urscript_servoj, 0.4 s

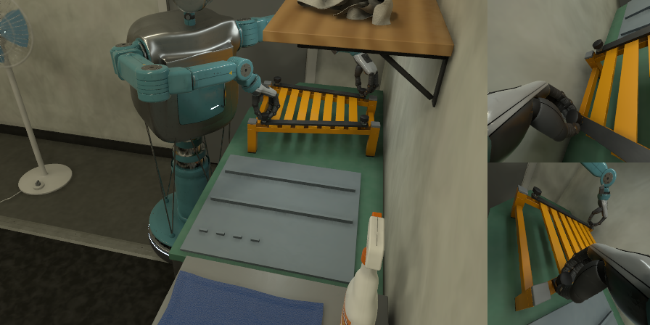R joints 108 13 -94 107 87 -49 14, 397 104 151, 0 0 -100, 12 99 0, 20, tips 15 30 124, 24 65 125, 6 65 125. L joints 110 98 -94 105 81 -58 14, 458 535 152, 0 0 -100, -100 -9 0, 20, tips 14 -29 124, 24 -65 126, 6 -62 125. Torso joints 235. Base. Camera 1431 -701 852, -68 47 -57, 57 82 -1
servoj([1.8845, 0.2254, -1.6479, 1.8650, 1.5214, -0.8613, 0.2431]) # right
rq_move(201) # right
set_thumb([0.015, 0.030, 0.124]) # right
set_index([0.024, 0.065, 0.125]) # right
set_middle([0.006, 0.065, 0.125]) # right
servoj([1.9115, 1.7134, -1.6492, 1.8292, 1.4178, -1.0175, 0.2444]) # left
rq_move(202) # left
set_thumb([0.014, -0.029, 0.124]) # left
set_index([0.024, -0.065, 0.126]) # left
set_middle([0.006, -0.062, 0.125]) # left
set_torso([0.235])
set_base([0.000, 0.000, 0.0000])

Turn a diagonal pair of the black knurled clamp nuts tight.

servoj([1.8461, 0.1173, -1.5846, 2.0185, 1.0320, -1.3155, 1.2777]) # right
rq_move(240) # right
set_thumb([0.018, 0.053, 0.115]) # right
set_index([0.022, 0.053, 0.121]) # right
set_middle([0.006, 0.053, 0.120]) # right
servoj([1.9209, 1.5860, -1.6713, 1.4496, 2.0410, -1.1853, -0.8711]) # left
rq_move(243) # left
set_thumb([0.018, -0.052, 0.116]) # left
set_index([0.022, -0.048, 0.120]) # left
set_middle([0.005, -0.051, 0.120]) # left
set_base([0.000, 0.000, 0.0003])
